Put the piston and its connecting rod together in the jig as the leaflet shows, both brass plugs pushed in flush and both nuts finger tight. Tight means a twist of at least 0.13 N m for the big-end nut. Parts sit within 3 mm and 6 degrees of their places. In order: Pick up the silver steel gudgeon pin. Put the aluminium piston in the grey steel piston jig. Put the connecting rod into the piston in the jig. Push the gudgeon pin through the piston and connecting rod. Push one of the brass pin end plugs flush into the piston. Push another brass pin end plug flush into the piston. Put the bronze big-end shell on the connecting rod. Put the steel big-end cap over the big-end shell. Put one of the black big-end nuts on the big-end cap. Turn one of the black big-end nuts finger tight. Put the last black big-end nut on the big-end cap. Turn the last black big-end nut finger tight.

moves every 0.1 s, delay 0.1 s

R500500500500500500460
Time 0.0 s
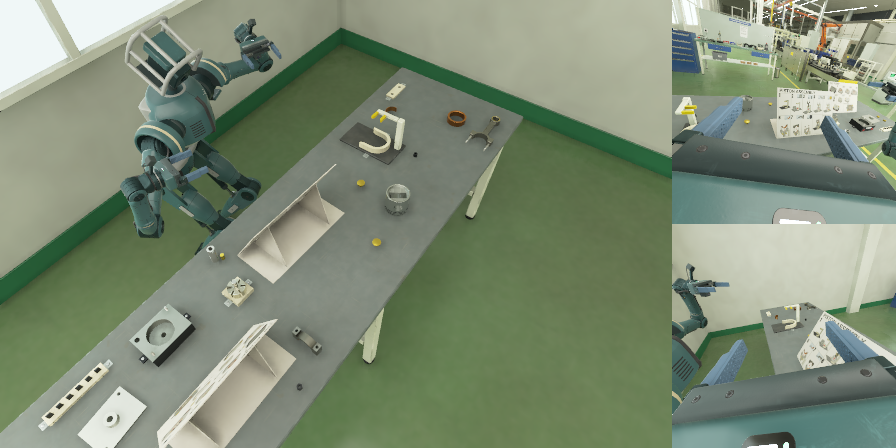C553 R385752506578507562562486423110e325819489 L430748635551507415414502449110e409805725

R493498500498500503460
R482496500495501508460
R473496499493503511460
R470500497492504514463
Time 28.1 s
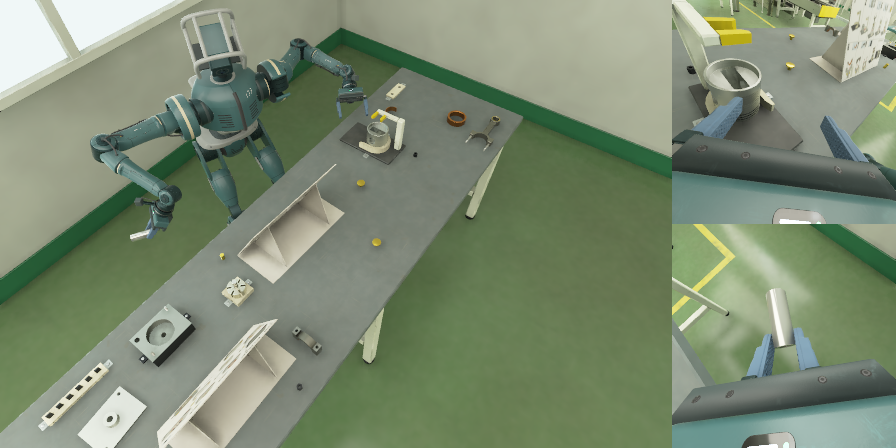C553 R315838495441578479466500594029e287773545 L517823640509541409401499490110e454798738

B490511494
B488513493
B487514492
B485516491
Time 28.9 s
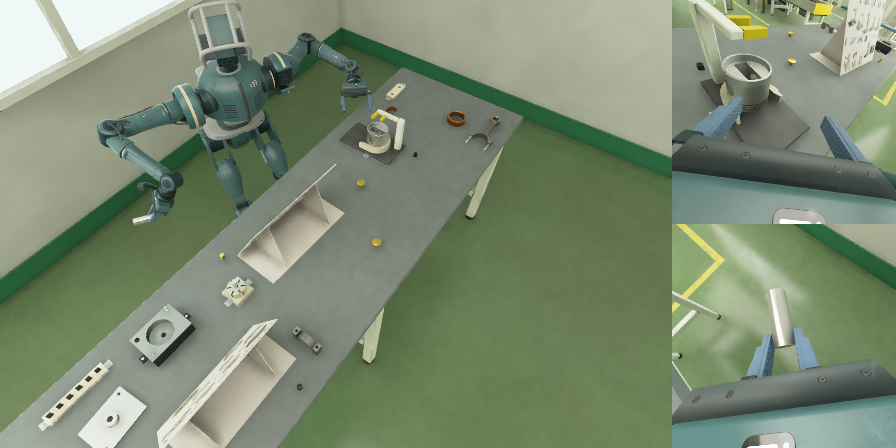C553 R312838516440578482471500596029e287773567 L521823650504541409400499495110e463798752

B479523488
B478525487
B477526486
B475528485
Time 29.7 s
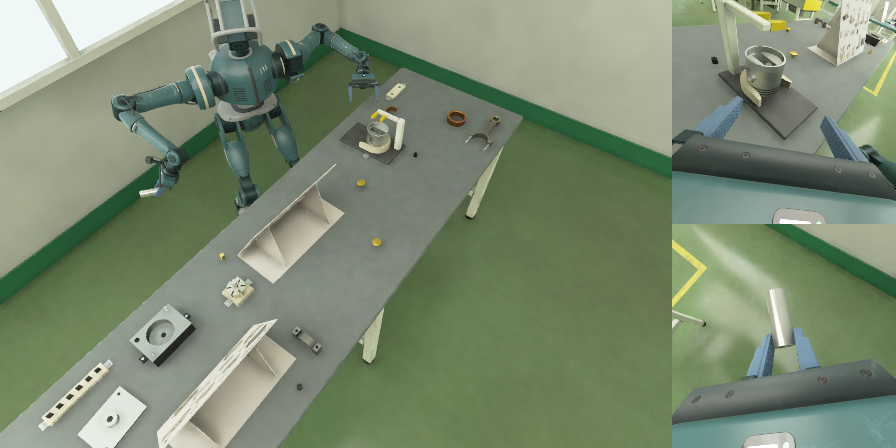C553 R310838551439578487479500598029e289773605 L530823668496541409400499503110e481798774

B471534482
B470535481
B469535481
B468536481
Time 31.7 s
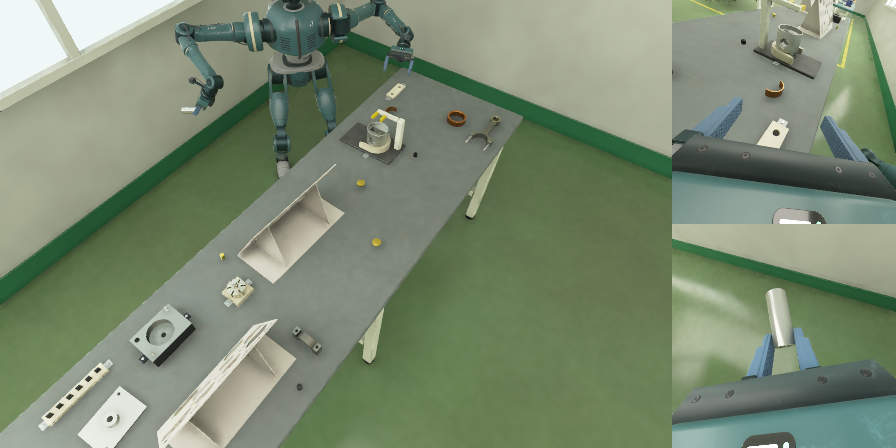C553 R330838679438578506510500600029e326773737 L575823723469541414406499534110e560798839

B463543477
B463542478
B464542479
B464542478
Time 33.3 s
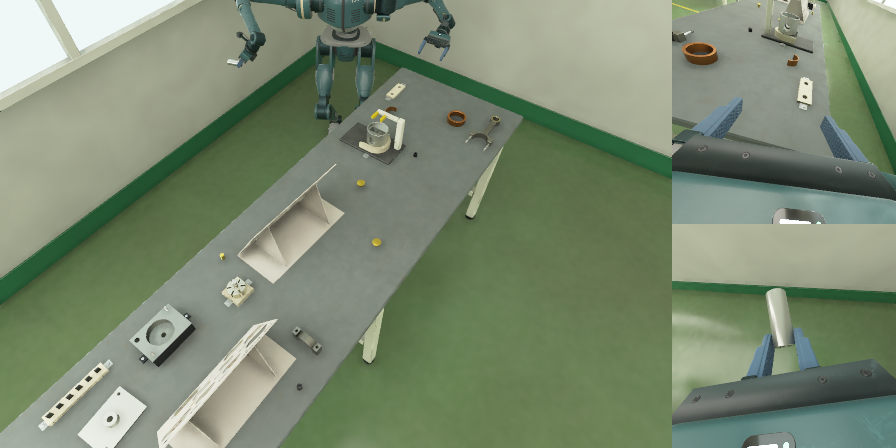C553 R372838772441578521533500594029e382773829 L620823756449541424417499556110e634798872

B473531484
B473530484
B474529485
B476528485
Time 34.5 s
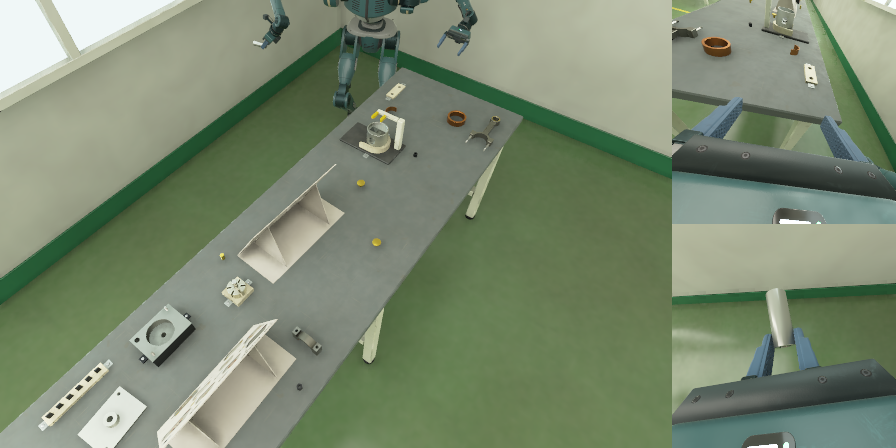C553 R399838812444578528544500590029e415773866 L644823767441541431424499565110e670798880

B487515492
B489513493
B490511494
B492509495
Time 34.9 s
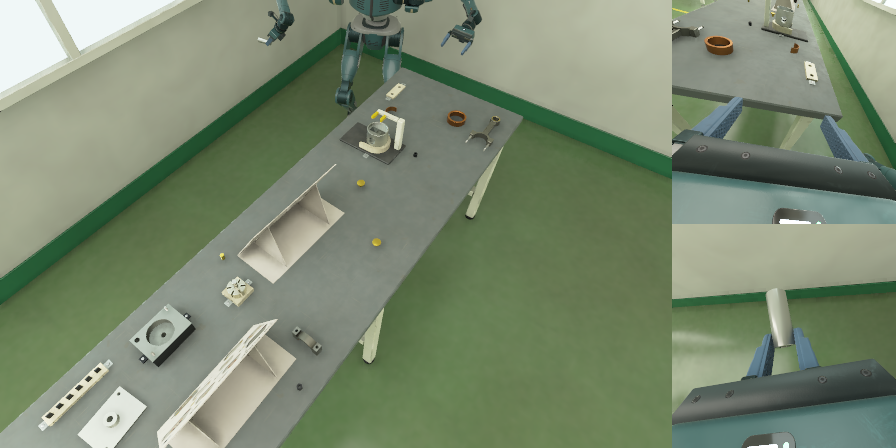C553 R405838819444578529546500589029e422773873 L649823769439541432425499566110e678798882

B493508496
B494506497
B496504498
B497503498
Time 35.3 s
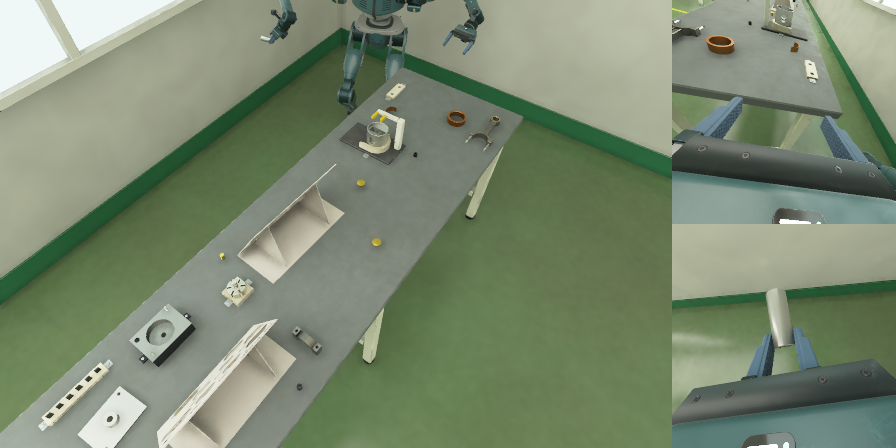C553 R408838823445578530547500588029e426773877 L651823770438541433426499567110e682798882

L500500500
hold
B500502499
B499504498
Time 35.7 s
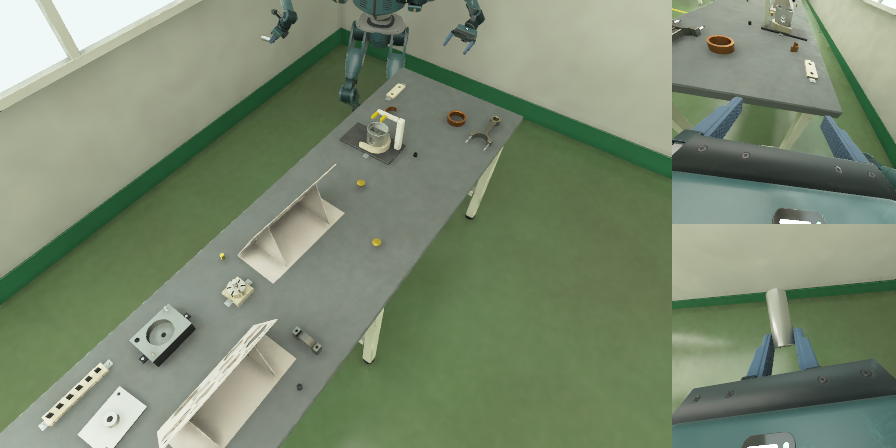C553 R409838824445578530547500588029e427773878 L651823770438541433426499568110e683798882

B498506496
B497508495
B497509494
B497511493
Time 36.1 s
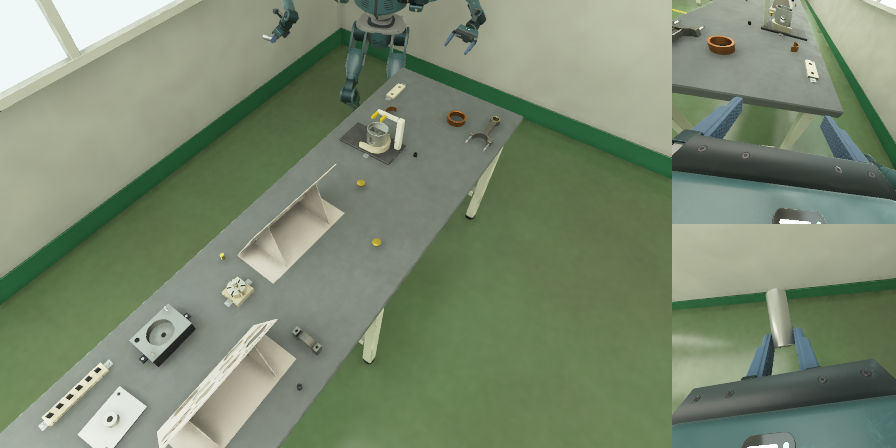C553 R411838826445578531548500587029e431773880 L653823769437541434427499568110e686798881

B496512492
B496514491
B495516490
B495518488
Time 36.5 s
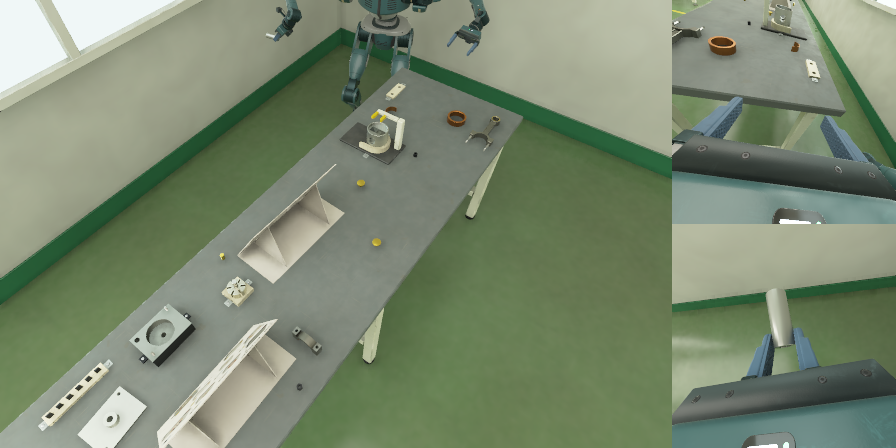C553 R416838830446578532551500586029e437773884 L657823766436541435429499570110e693798878

B494519487
B494520487
B493521486
B493523485
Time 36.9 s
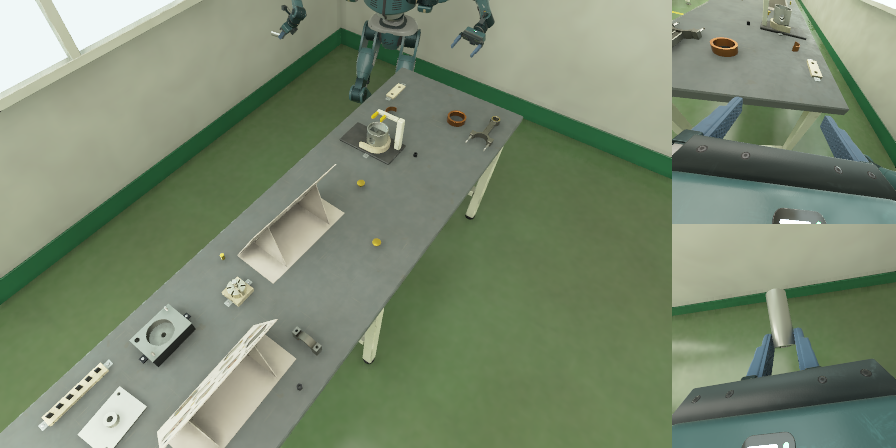C553 R422838835447578534554500584029e444773887 L661823764433541438431499573110e699798874

B492525484
B492527483
B492528482
B492529481
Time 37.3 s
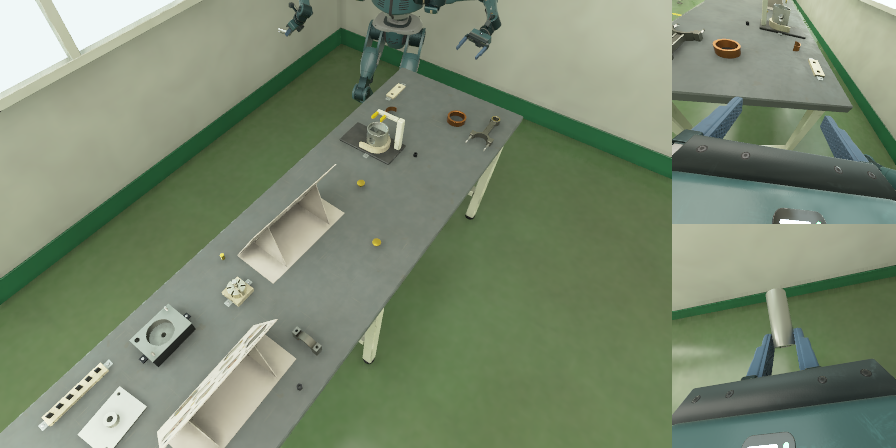C553 R433838843449578537558500581029e459773895 L667823759430541442436499576110e713798866

B491530480
B490531479
B490532479
B490533479
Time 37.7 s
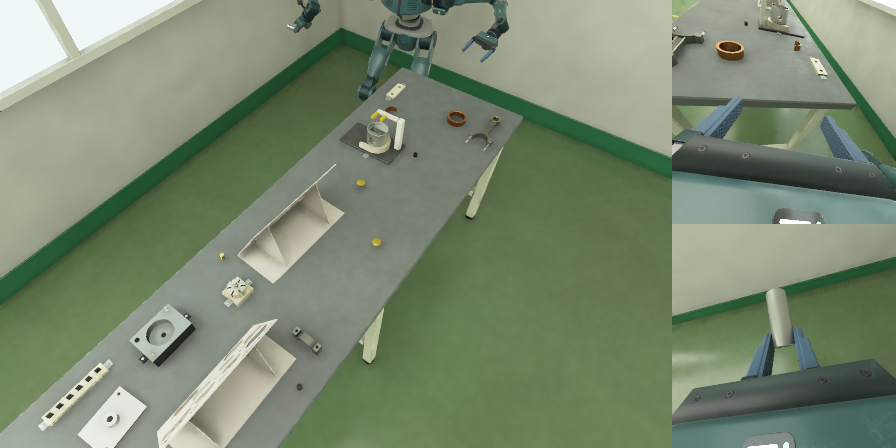C553 R444838851451578539562500578029e470773900 L673823754427541445440499580110e723798860

B490535478
B489536477
B489537476
B489537475
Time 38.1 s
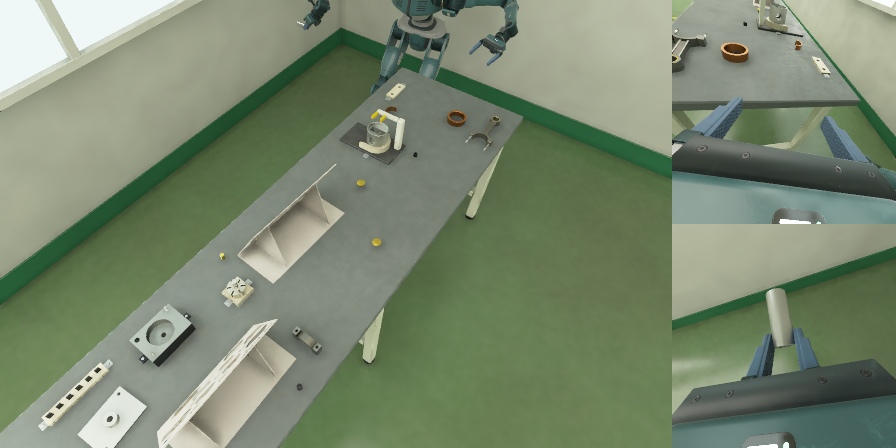C553 R460838860454578543568500573029e492773908 L681823746423541451446499584110e740798847

B489538475
B489539475
B488540474
B488540474
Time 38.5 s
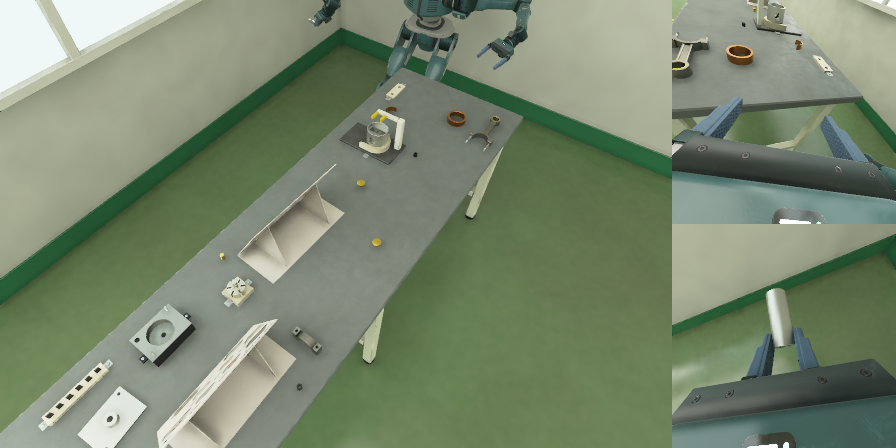C553 R474838867457578546573500569029e507773912 L687823739420541456452499587110e751798837

B488540474
B488541473
B488541473
B488542473
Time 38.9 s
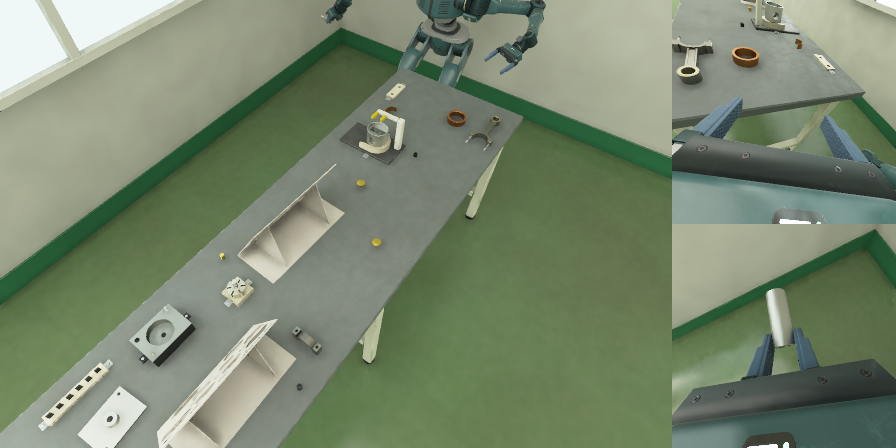C553 R494838875461578549579500562029e533773918 L695823728416541463460499591110e769798819

B488542473
B488542472
B488542472
B487542473
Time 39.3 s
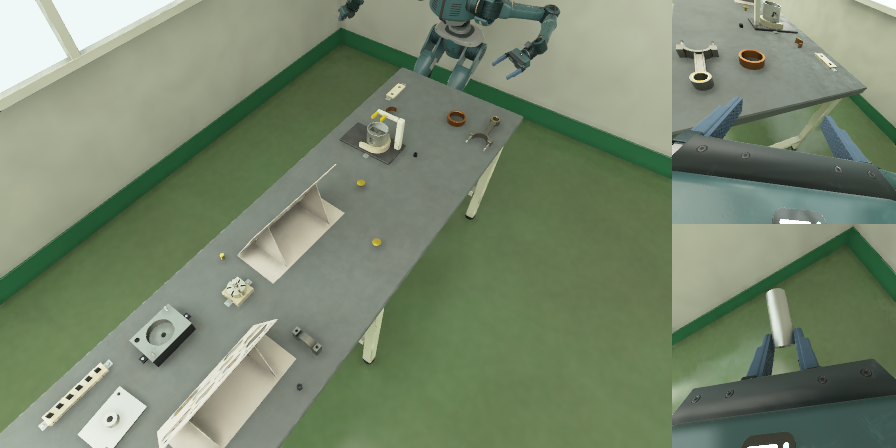C553 R511838880465578552583500556029e550773920 L701823719414541470466499594110e779798807

B487543473
B487543472
B488542472
B488541473
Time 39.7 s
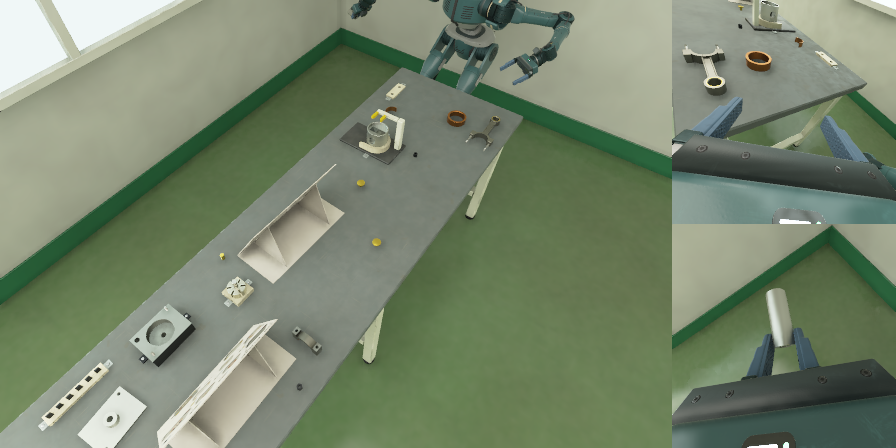C553 R533838885470578555588500548029e578773921 L707823707412541478475499597110e795798785

B488541474
B488541473
B488541473
B488540474
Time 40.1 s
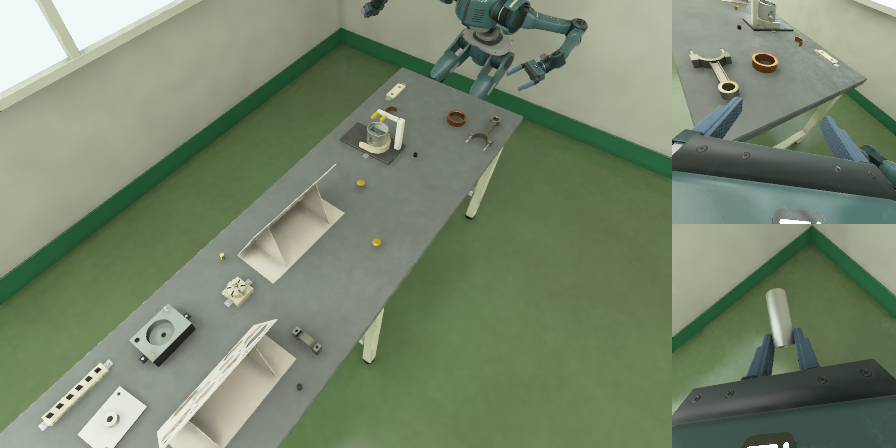C553 R552838888475578557591500541029e600773920 L711823697410541485483499599110e805798767

B488540475
B489539475
B489538475
B489537475
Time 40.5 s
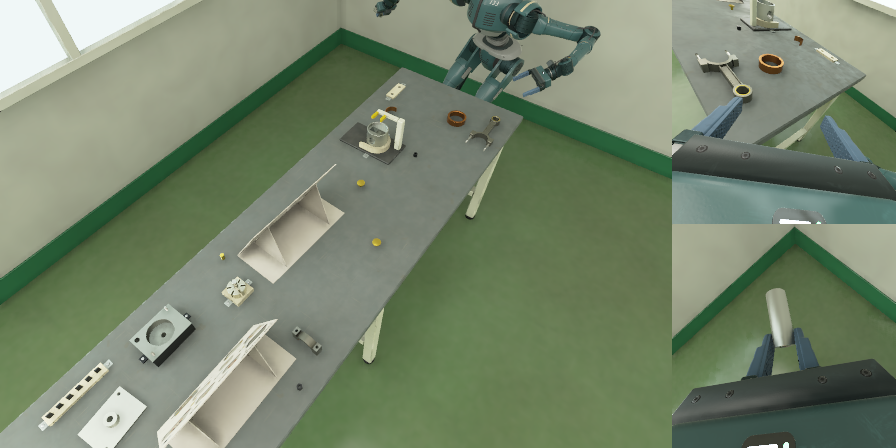C553 R570838889479578559594500534029e620773917 L715823686409541491490499600110e814798749

B489537476
B489536477
B490535477
B490533478
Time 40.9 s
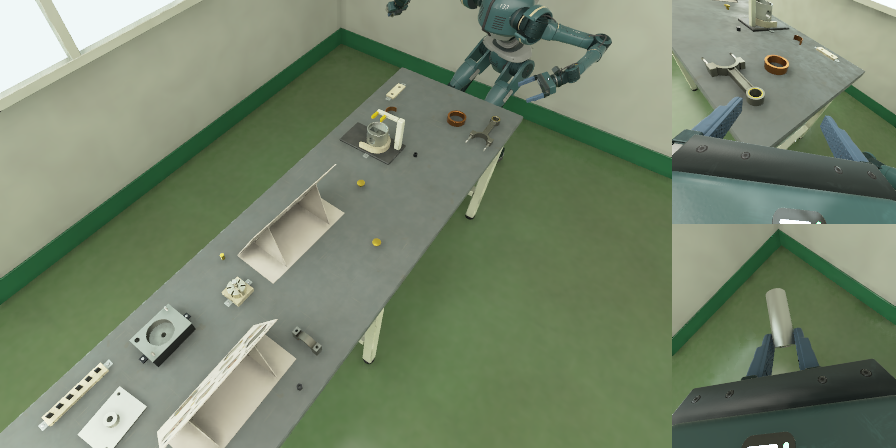C553 R585838889483578560596500528029e635773914 L717823678409541497496499600110e819798736

B490532479
B490532480
B491531480
B492529481
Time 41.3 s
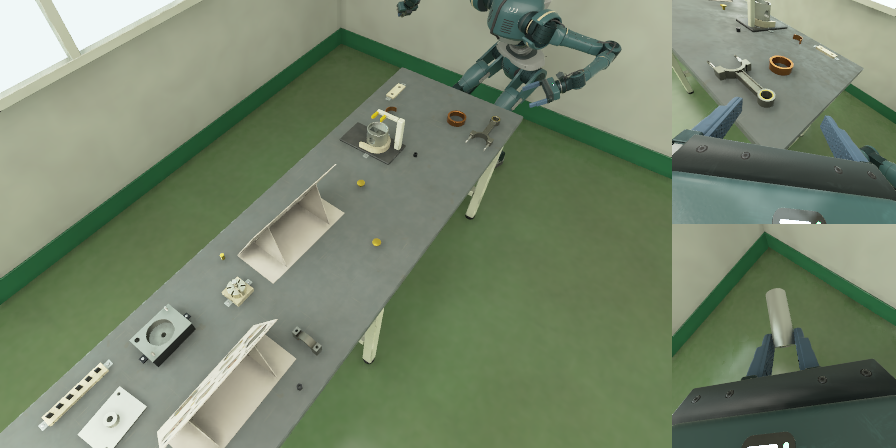C553 R602838887487578561598500521029e656773908 L719823668409541503503499600110e825798717

B492527482
B492526483
B492525484
B493524485
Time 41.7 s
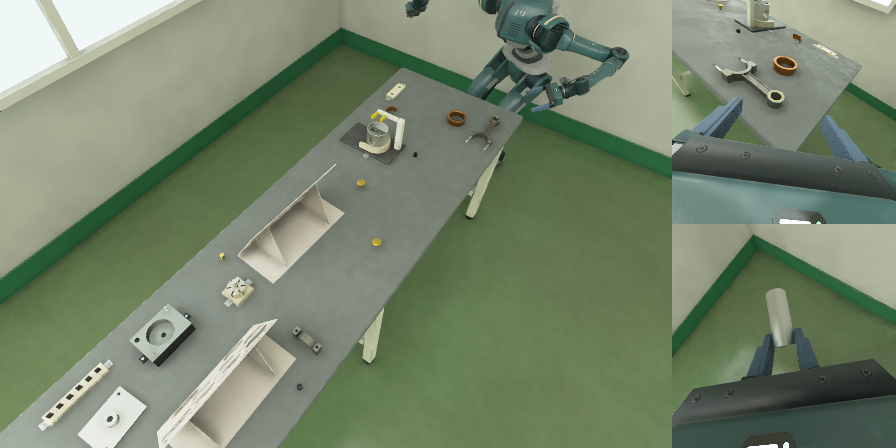C553 R615838886490578562599500516029e669773904 L720823660409541508508499600110e829798704

B493522485
B494520486
B494519488
B495517489
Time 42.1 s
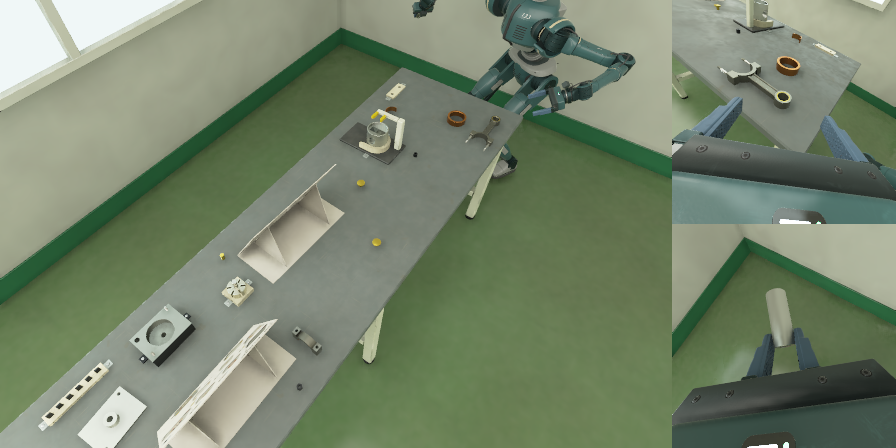C553 R624838884492578562599500512029e679773900 L721823654410541512512499599110e831798694

B495516490
B496514491
B496513492
B497511493
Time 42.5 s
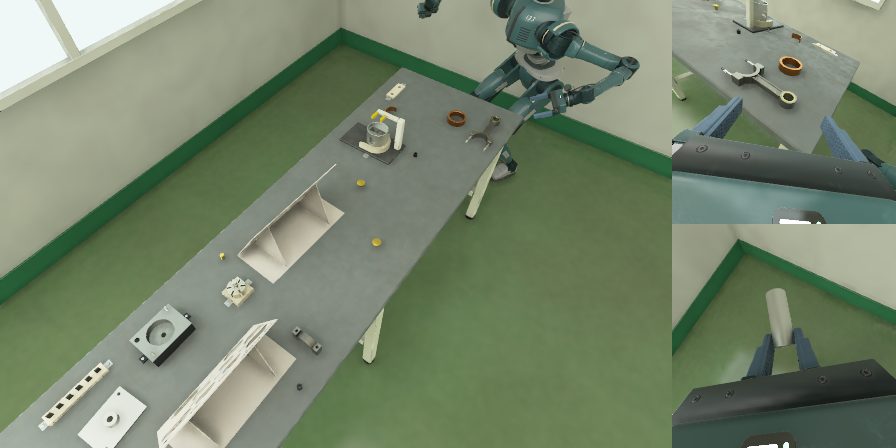C553 R631838882494578562600500510029e686773897 L721823650410541514515499599110e832798687

B497509494
B497507495
B498505496
B499504497
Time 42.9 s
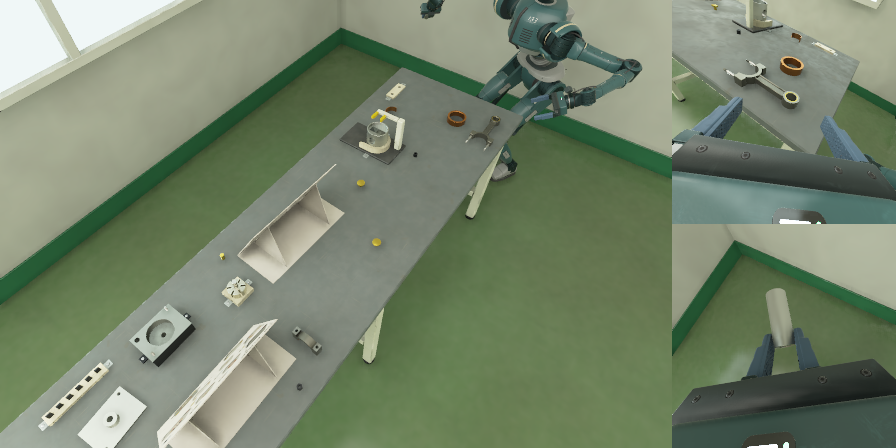C553 R635838881495578563600500508029e690773895 L721823648410541516517499599110e833798683

hold
B499501499
B498502498
B497505495
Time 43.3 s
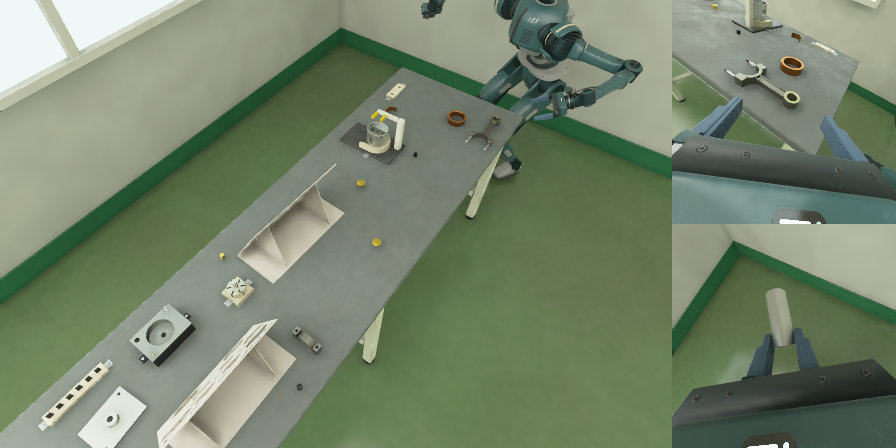C553 R636838882496578562600500508029e692773895 L721823648410541516517499598110e833798682

B495508492
B493511489
B491513486
B490516483
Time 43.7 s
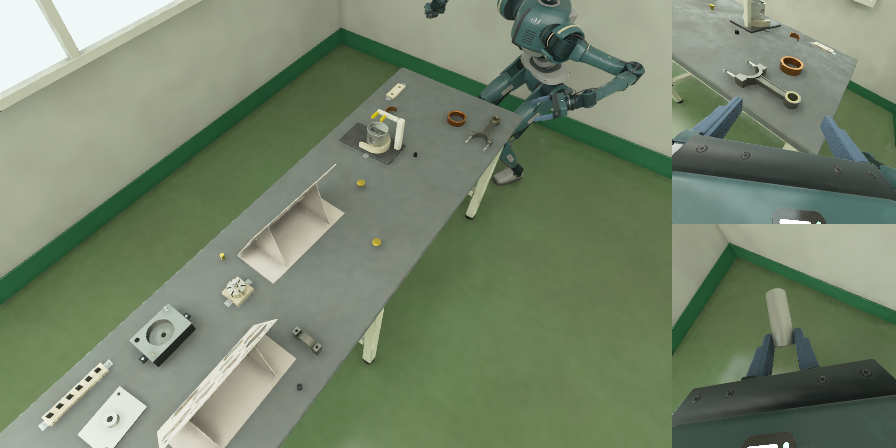C553 R643838882497578563600500504029e699773894 L721823646411541519520499598110e834798676

B488518480
B487521477
B485523474
B484525472
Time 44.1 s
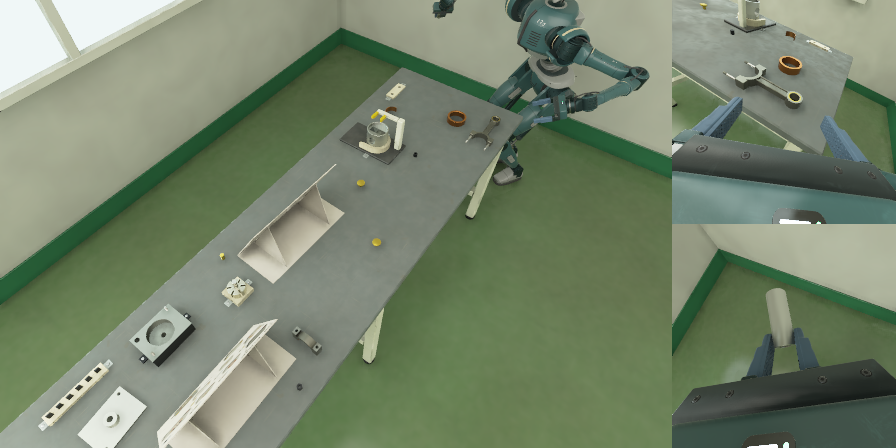C553 R658838883502578563600500498029e715773891 L720823642412541525527499596110e835798665

B482528470
B481530468
B480532466
B479533464
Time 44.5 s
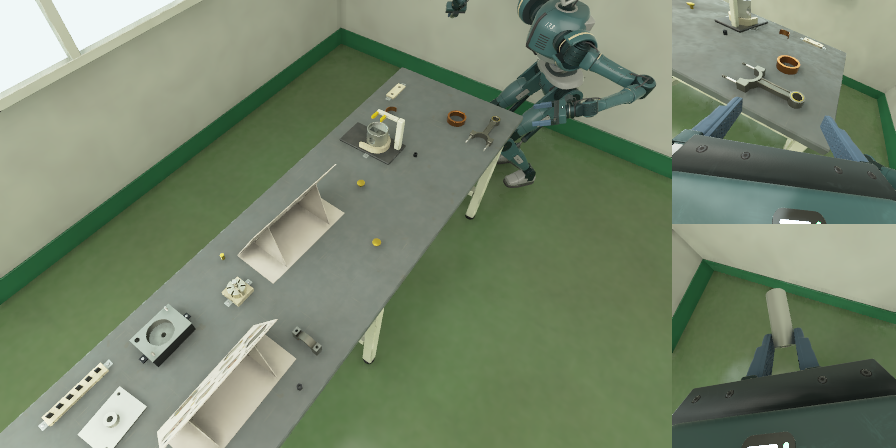C553 R679838883507578562599500488029e737773885 L718823637415541533536499593110e835798649

B477535462
B477537460
B476539458
B476539458
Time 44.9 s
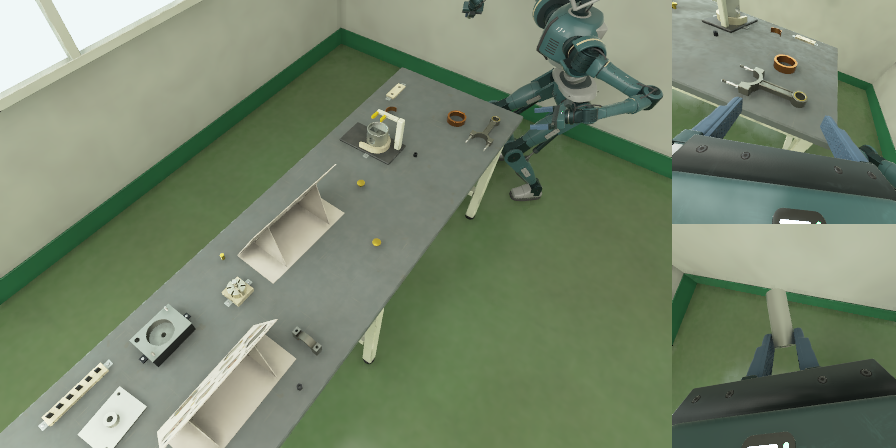C553 R702838880514578561598500478029e756773878 L716823632419541541545499589110e834798634

B475540457
B474541456
B474542455
B474542455
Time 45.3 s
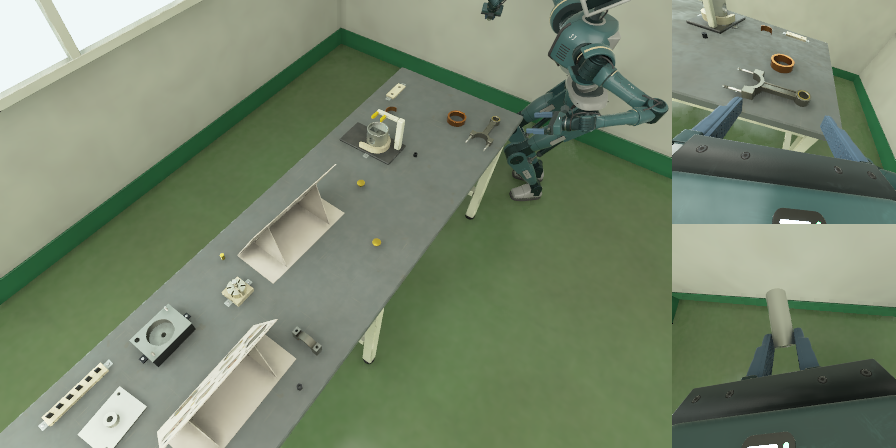C553 R735838872522578558593500464029e791773861 L712823624426541553558499582110e828798607

B474541455
B474541455
B474542455
B474542455
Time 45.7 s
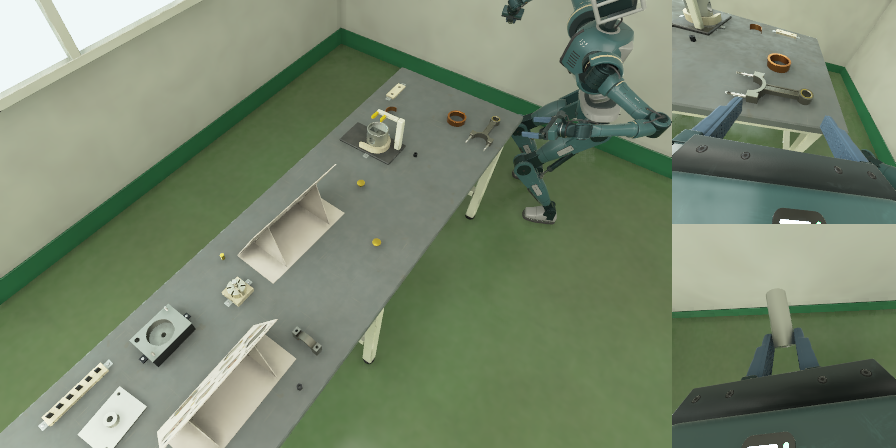C553 R760838863529578555589500454029e811773847 L708823619432541561567499574110e822798591

B474541456
B475540457
B476539458
B477538459
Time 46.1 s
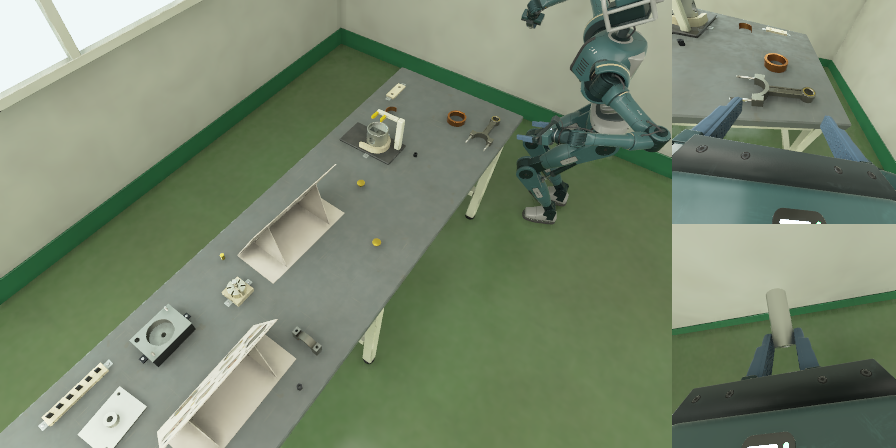C553 R789838847537578551581500441029e840773821 L702823613442541570577499564110e810798567

B477536461
B478535462
B479533464
B480531466
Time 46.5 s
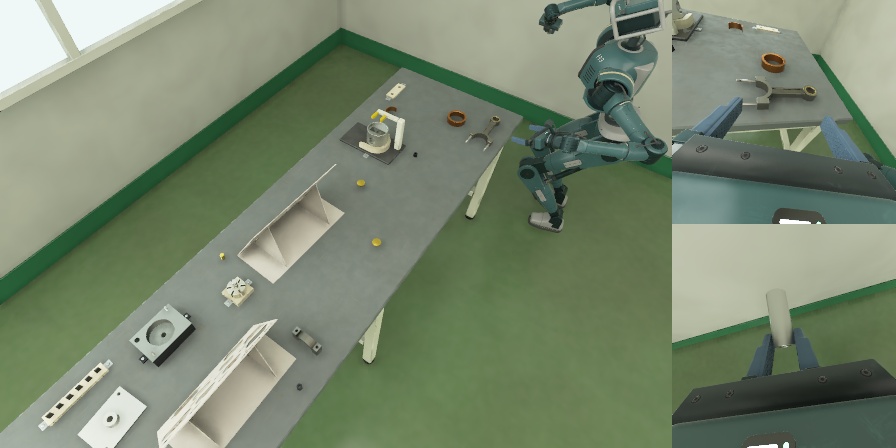C553 R809838832542578546574500433029e857773800 L697823609450541576584499555110e799798551

B481529468
B482527470
B484525473
B485523475
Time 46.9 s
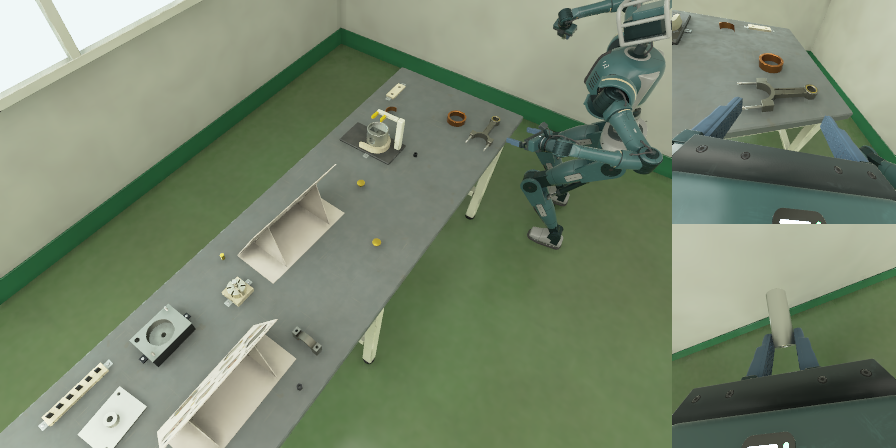C553 R825838818546578542568500426029e870773782 L693823607457541581588499547110e789798540

B487521478
B488518481
B490515484
B492512486
